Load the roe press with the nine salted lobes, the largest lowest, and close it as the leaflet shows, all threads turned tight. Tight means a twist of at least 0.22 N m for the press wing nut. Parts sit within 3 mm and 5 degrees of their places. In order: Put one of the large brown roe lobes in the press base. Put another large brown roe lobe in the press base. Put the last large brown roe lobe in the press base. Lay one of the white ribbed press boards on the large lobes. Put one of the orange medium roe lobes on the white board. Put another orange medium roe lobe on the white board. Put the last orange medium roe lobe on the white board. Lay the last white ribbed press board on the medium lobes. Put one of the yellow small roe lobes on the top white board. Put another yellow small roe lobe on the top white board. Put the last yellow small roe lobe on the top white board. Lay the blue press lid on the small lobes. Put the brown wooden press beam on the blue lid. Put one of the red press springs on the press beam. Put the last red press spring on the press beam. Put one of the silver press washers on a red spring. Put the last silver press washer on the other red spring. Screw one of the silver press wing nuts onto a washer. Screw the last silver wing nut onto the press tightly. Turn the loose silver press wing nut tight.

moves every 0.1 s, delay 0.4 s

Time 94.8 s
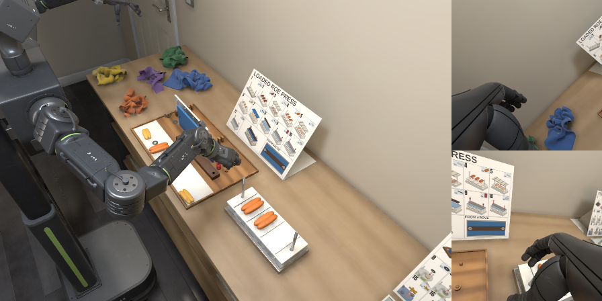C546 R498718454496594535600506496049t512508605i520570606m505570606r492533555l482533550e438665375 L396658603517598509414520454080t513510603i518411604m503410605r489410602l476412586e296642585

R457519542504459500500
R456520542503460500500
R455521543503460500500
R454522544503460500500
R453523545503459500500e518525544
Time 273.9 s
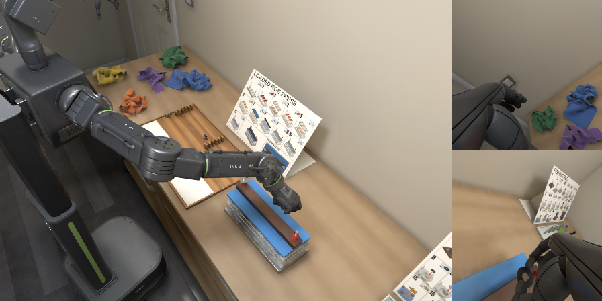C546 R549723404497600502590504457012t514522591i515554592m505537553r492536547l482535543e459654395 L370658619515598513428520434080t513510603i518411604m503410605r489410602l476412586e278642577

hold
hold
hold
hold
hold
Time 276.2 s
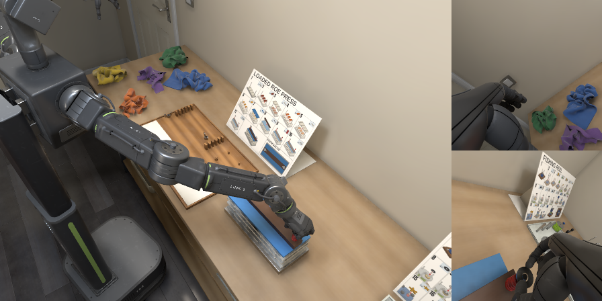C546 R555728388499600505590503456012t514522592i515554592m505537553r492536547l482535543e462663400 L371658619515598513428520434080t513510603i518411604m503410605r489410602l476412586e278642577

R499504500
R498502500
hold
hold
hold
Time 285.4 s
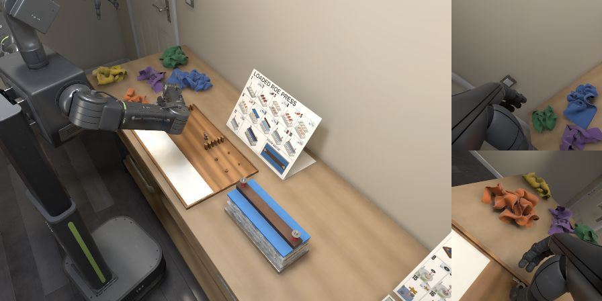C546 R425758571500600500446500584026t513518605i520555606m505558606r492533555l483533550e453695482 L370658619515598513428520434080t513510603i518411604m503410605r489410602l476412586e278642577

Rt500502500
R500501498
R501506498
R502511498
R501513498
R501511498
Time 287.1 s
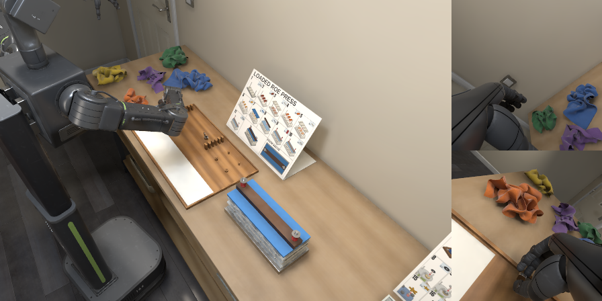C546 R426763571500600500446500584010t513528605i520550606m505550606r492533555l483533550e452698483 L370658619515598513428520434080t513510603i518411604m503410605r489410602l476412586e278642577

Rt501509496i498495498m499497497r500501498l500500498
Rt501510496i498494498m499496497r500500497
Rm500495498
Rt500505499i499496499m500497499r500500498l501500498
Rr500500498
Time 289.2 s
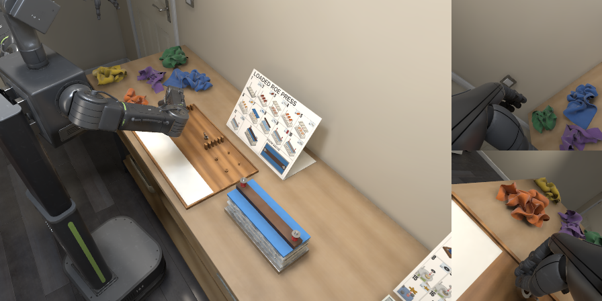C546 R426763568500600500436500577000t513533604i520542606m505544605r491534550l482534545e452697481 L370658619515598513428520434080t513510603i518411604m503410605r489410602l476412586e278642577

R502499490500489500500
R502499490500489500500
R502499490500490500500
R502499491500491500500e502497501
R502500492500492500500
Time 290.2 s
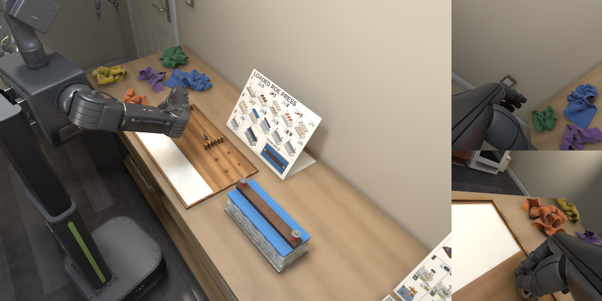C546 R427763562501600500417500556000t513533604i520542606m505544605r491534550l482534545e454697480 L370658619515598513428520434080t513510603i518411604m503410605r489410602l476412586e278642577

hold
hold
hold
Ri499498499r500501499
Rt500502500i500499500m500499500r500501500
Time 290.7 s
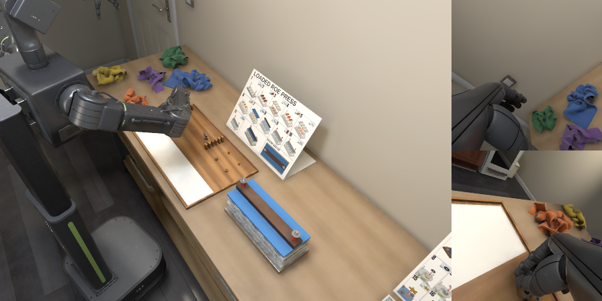C546 R428763560501600500413500549000t513533604i520542606m505544605r491534550l482534545e454697480 L370658619515598513428520434080t513510603i518411604m503410605r489410602l476412586e278642577

Rt500499500i500501500m500501500r500499500
Rt500499500r500499500
Rt500499500i500503501m500502500
Rt500498500i501507502m500503500
Rt500496500i500508501m500505500r500500501
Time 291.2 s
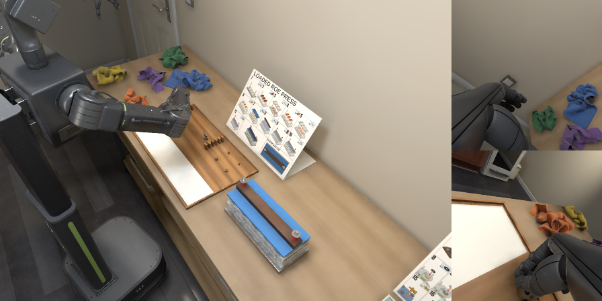C546 R428763560501600500412500548000t512532605i520541605m505544606r492535549l482534545e454697480 L370658619515598513428520434080t513510603i518411604m503410605r489410602l476412586e278642577

R500499498t500491500i500512500m500509500r500500502l500500501
Rt500486500i500515499m500513500l500500503
Rt500490500i500513499m500511500r500500502
Ri500509499l500500502
Rr500500502
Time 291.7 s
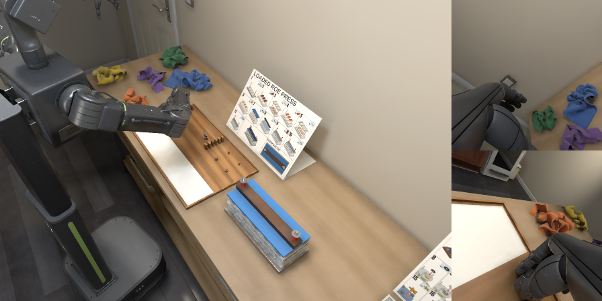C546 R428763560501600500412500548007t512528605i519546607m505549605r492534550l482534545e454697480 L370658619515598513428520434080t513510603i518411604m503410605r489410602l476412586e278642577

Rl500500501
Rr500500502
Rr500500502l500500501
hold
Ri500499500r500500501
Rl501499501
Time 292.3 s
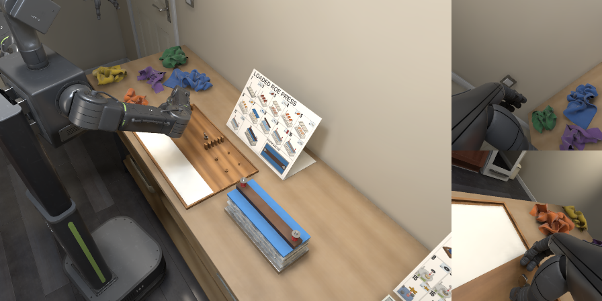C546 R428763560501600500412500548032t512517605i520562605m505562605r492534554l482534549e454697480 L370658619515598513428520434080t513510603i518411604m503410605r489410602l476412586e278642577

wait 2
R502500500500505500500
R504500502500510500500
R505501504500516500500
R506501505500518500500
R506501505501519500500
R507501505501519500500
R506504504501517500500
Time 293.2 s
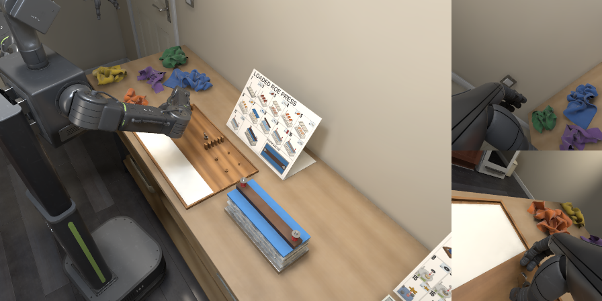C546 R428763560501600500415501553032t512517605i519561605m505562605r492534555l482533550e454697480 L370658619515598513428520434080t513510603i518411604m503410605r489410602l476412586e278642577

R504506503501514500500
R502505501
R501503500
hold
hold
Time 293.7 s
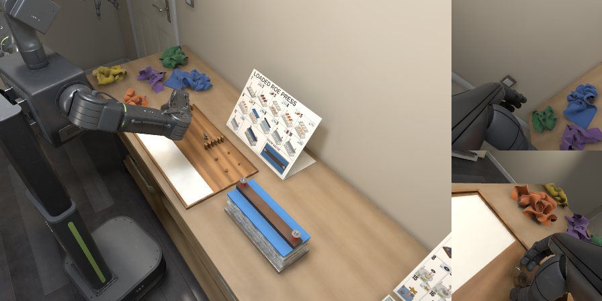C546 R431764563500600500431500573032t512517605i519561605m505562605r492534555l482533550e455698477 L370658619515598513428520434080t513510603i518411604m503410605r489410602l476412586e278642577

hold
Rt500504500i500497500m500497500
Rt500507500i500495500m500495500
Ri500495500m500495500
Rt500506500i500495500m500495500
Rt500505500i500495500m500495500
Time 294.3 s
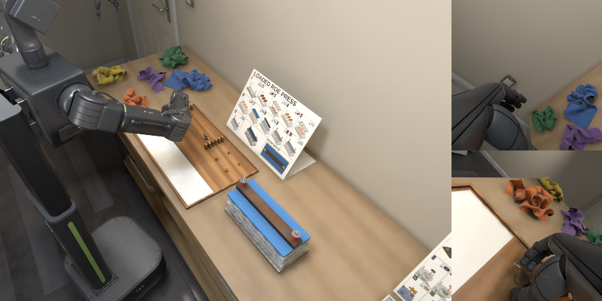C546 R431766563501600500435500576032t512517605i519561605m505562605r492534555l482533550e455699477 L370658619515598513428520434080t513510603i518411604m503410605r489410602l476412586e278642577

Rt500506500i500495500m500495500
Rt500506500i500495500m500494500
Rt500503499i500499499m500499499
Rt501510497i500496499m500496498r500500499l500500499
Rt502517493i499493497m500494496r500500497l500500498
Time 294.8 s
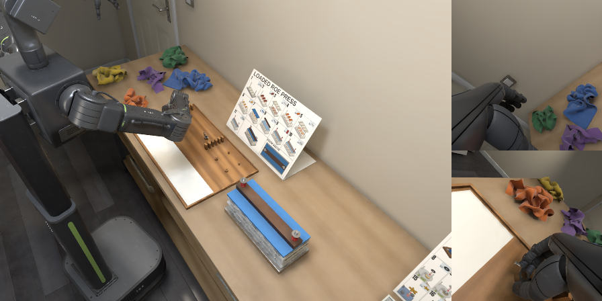C546 R431765563501600500435500576015t512526605i520553606m505554606r492534555l482533550e455699477 L370658619515598513428520434080t513510603i518411604m503410605r489410602l476412586e278642577

Rt502520492i499491497m500491496
R500498499t502518493l501500498
R500495499t501511496i499494498m500493497r500500498l501501498
R500488498r500500498
R498481497m499493497r500500498l500500498e509489499
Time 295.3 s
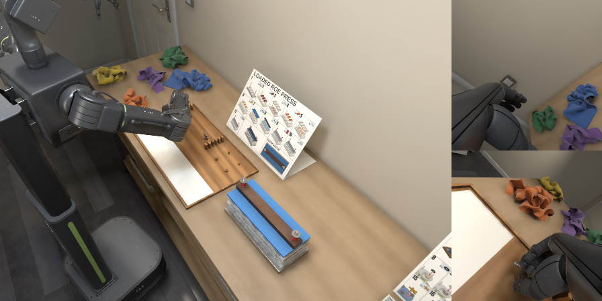C546 R431766563501600500435500576011t513529604i520551605m505553605r492534554l482533549e455699477 L370658619515598513428520434080t513510603i518411604m503410605r489410602l476412586e278642577

R489476492t501512496r500500498l500500498
R481474486
R476477483t501514495m500493497r500500498l500500498
R478481483t502516495i498493498m500492497r500501498l500501498
R484489488499500501500t502518493i498492497m500491496
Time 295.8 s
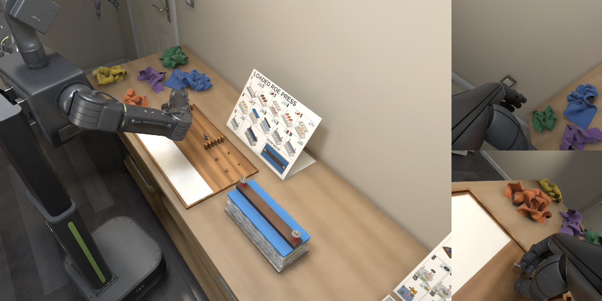C546 R431762563501600501435500576011t513528604i520551605m505553605r492534551l482533546e456697476 L370658619515598513428520434080t513510603i518411604m503410605r489410602l476412586e278642577

Rt502517494
Rr499501499l500501499
Rt501512496i499495498m500493497
R500499498r500501499
hold
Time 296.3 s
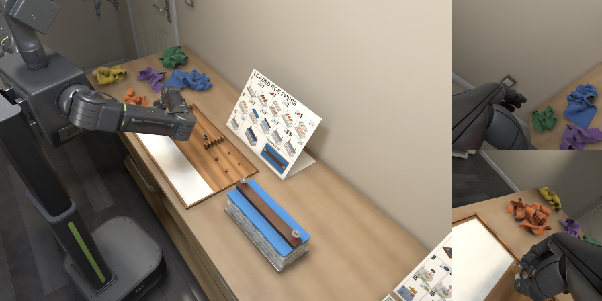C546 R423755558501600500435500576011t513529604i520551605m505553605r492534548l482534543e461694472 L370658619515598513428520434080t513510603i518411604m503410605r489410602l476412586e278642577

Rr500501500 B500500495
B500500482
B500500464
B500500448
B500500439
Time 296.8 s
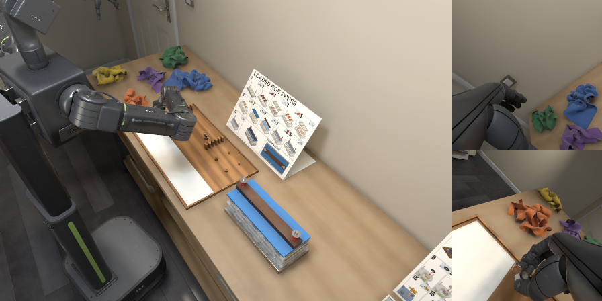C546 R423754558500600500435500576011t513528604i520551605m506553605r492536547l482535542e461694472 L370658619515598513428520434080t513510603i518411604m503410605r489410602l476412586e278642577

B500500438
B500500446
B500500461
B500500480
B501493494
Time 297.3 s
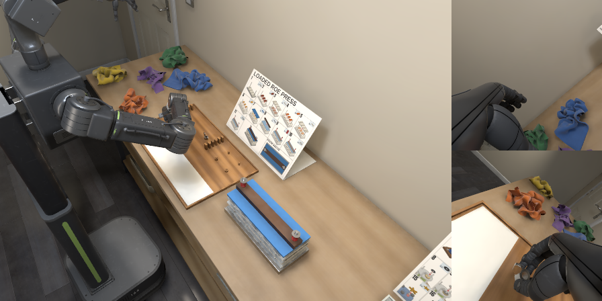C546 R437754545500600500448500585011t513528604i520551605m506553605r492536547l482535542e460694457 L394658614517598510418520446080t513510603i518411604m503410605r489410602l476412586e294642585

B503478500
R501499498 B504462501
B505452501
B506451500
B506458500
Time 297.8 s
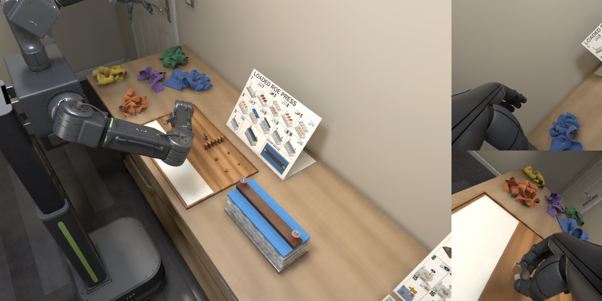C546 R444754535500600500456501590011t513528604i520551605m506553605r492536547l482535542e459694443 L408658609518598508413520454080t513510603i518411604m503410605r489410602l476412586e308642590

B503472500
hold
hold
hold
hold
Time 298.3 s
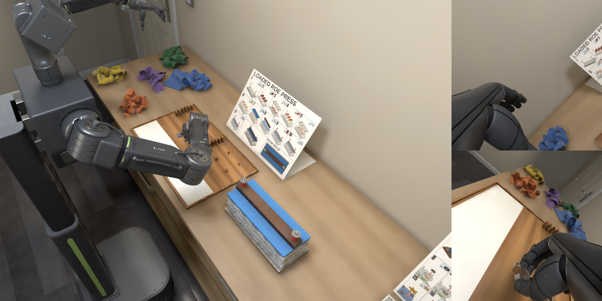C546 R461754516499600501456499590011t513528604i520551605m506553605r492536547l482535542e473694427 L425657588517598510413520454080t513510603i518411604m503410605r489410602l476412586e323642574

hold
hold
hold
hold
hold
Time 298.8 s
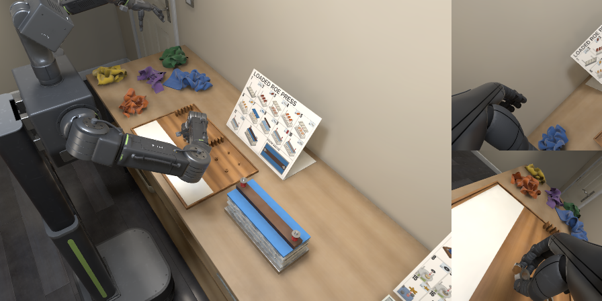C546 R459754518500600499456501590011t513528604i520551605m506553605r492536547l482535542e475694425 L423658591518598509413520454080t513510603i518411604m503410605r489410602l476412586e324642571

hold
hold
hold
hold
R508494489500504500500
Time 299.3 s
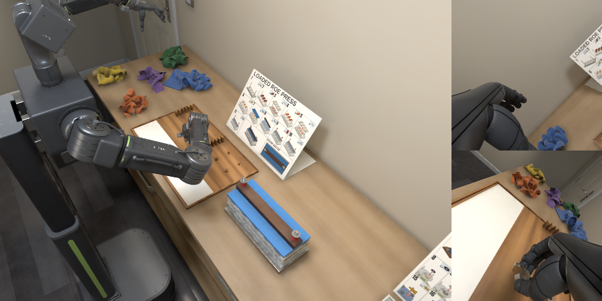C546 R460754517500600500456500590011t513528604i520551605m506553605r492536547l482535542e475694425 L424658590518598509413520454080t513510603i518411604m503410605r489410602l476412586e324642571

R517489477501509500500
R530482461501517500500
R538478449502523500500t502513496m499492497
R543474441502529500500t502515495i499494498
R545472437502532500500t503516494i499493498m499491496
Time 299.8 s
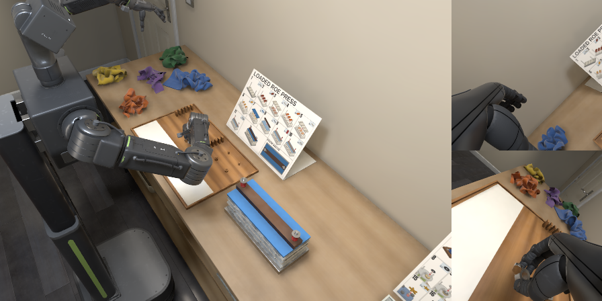C546 R461754516500600500458500591011t513528604i520551605m506553605r492536547l482535542e475693424 L424658590518598509413520454080t513510603i518411604m503410605r489410602l476412586e324642571

R545470437501535500500t502517494i499492498
R544469437501536501500
R544469437500537501500
R544468437500538501500e487471446
R545467437499538501500
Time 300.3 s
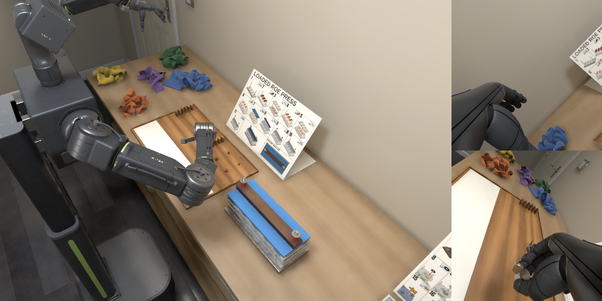C546 R476745496501600502491498600011t513529604i520551605m505552605r492536547l482535542e478688401 L424658589518598509413520454080t513510603i518411604m503410605r489410602l476412586e324642571

R545467438499538501500
R545467437499536501500
R544468438499535501500
R544471438499533500500
R541478442498530500500
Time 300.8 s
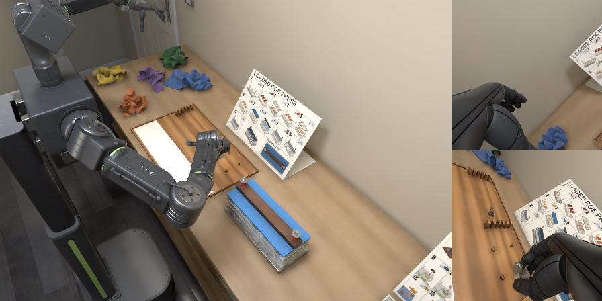C546 R494732471501600502541497591010t513529604i520551605m505552605r492536547l482535542e473678377 L424658590518598509413520454080t513510603i518411604m503410605r489410602l476412586e324642571

R532492454498523500500
R521504469498515500500
R511509483499508500500
Rt500511496i499495498m500493497
hold
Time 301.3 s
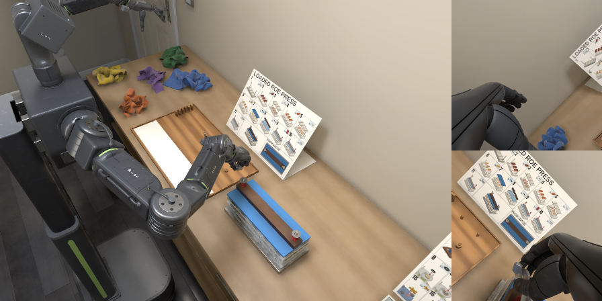C546 R512721447501600501577499564010t513529604i520551605m505552605r492536547l482535542e466667363 L424658589518598509413520454080t513510603i518411604m503410605r489410602l476412586e324642571

hold
Rm500494498
hold
hold
hold
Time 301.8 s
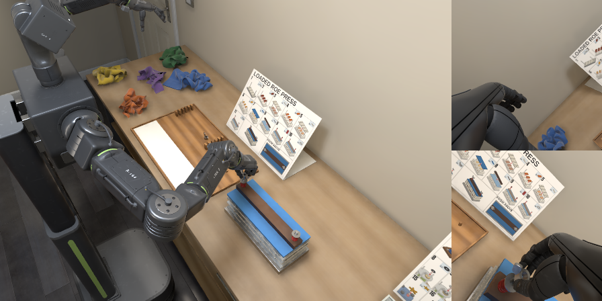C546 R516723441500600500583500555011t513528604i520551605m505552605r492536547l482535542e464666361 L424658590517598509413520454080t513510603i518411604m503410605r489410602l476412586e324642571

R499500501
hold
hold
hold
R497499499500500498500
R496499498500500496500
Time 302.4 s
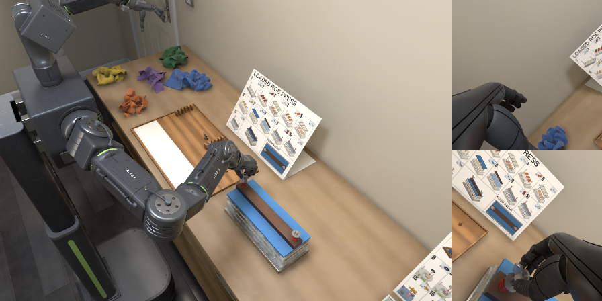C546 R516723441500600500583500555011t512528604i520551605m506553605r492536547l482535542e464666361 L424658590518598509413520454080t513510603i518411604m503410605r489410602l476412586e324642571

hold
hold
hold
hold
R499500499
